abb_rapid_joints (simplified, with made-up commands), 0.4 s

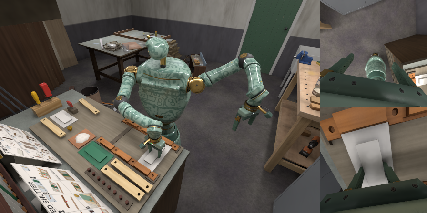R joints 90 -9 -86 62 115 -110 122, 501 100 43, 0 0 -100, -26 -97 0, 53. L joints 41 131 -39 113 149 -92 67, 283 538 217, 0 0 -100, 70 -71 0, 110. Torso joints 282. Base. Camera 1039 313 827, -75 -26 -61, -34 94 1
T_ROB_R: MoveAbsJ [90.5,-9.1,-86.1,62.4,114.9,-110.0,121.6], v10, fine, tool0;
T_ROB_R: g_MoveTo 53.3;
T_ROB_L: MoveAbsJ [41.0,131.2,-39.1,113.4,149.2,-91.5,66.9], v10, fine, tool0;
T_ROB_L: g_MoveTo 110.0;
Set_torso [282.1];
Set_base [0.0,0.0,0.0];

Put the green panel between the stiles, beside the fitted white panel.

T_ROB_R: MoveAbsJ [90.7,-9.0,-86.0,62.6,115.3,-110.2,121.8], v10, fine, tool0;
T_ROB_R: g_MoveTo 68.3;
Set_base [0.1,0.0,0.0];
